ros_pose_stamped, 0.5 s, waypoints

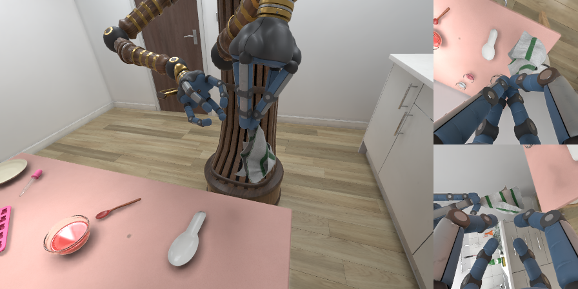R 647 161 1050, 52 82 -25, -70 24 -68, 45, tips 0 -32 179, 32 0 179, 0 32 179, -33 0 179. L 761 306 1109, 32 -11 -94, -91 22 -34, 9, tips 0 22 176, 9 6 183, 1 -6 182, -8 5 183. Camera 1124 434 1309, -72 -41 -56, -46 89 -7
right_pose: {position: {x: 0.6473, y: 0.1606, z: 1.0496}, orientation: {x: -0.613, y: 0.499, z: 0.070, w: 0.609}}
right_gripper: {position: 0.0452}
right_thumb: {thumb_x: 0.0000, thumb_y: -0.0323, thumb_z: 0.1787}
right_index: {index_x: 0.0324, index_y: 0.0000, index_z: 0.1786}
right_middle: {middle_x: 0.0000, middle_y: 0.0325, middle_z: 0.1786}
right_ring: {ring_x: -0.0325, ring_y: 0.0000, ring_z: 0.1786}
left_pose: {position: {x: 0.7613, y: 0.3056, z: 1.1088}, orientation: {x: -0.606, y: 0.776, z: -0.146, w: 0.095}}
left_gripper: {position: 0.0085}
left_thumb: {thumb_x: 0.0000, thumb_y: 0.0220, thumb_z: 0.1758}
left_index: {index_x: 0.0090, index_y: 0.0056, index_z: 0.1833}
left_middle: {middle_x: 0.0011, middle_y: -0.0061, middle_z: 0.1822}
left_ring: {ring_x: -0.0077, ring_y: 0.0050, ring_z: 0.1827}

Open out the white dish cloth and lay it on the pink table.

right_pose: {position: {x: 0.6703, y: 0.2028, z: 1.0413}, orientation: {x: -0.584, y: 0.511, z: 0.108, w: 0.621}}
right_gripper: {position: 0.0273}
right_thumb: {thumb_x: 0.0000, thumb_y: -0.0227, thumb_z: 0.1756}
right_index: {index_x: 0.0175, index_y: 0.0000, index_z: 0.1734}
right_middle: {middle_x: 0.0000, middle_y: 0.0174, middle_z: 0.1735}
right_ring: {ring_x: -0.0175, ring_y: 0.0000, ring_z: 0.1735}
left_pose: {position: {x: 0.7613, y: 0.3055, z: 1.1087}, orientation: {x: -0.435, y: 0.884, z: -0.160, w: 0.064}}
left_gripper: {position: 0.0000}
left_thumb: {thumb_x: 0.0000, thumb_y: 0.0220, thumb_z: 0.1754}
left_index: {index_x: -0.0117, index_y: -0.0002, index_z: 0.1725}
left_middle: {middle_x: -0.0001, middle_y: 0.0109, middle_z: 0.1735}
left_ring: {ring_x: 0.0122, ring_y: -0.0001, ring_z: 0.1728}
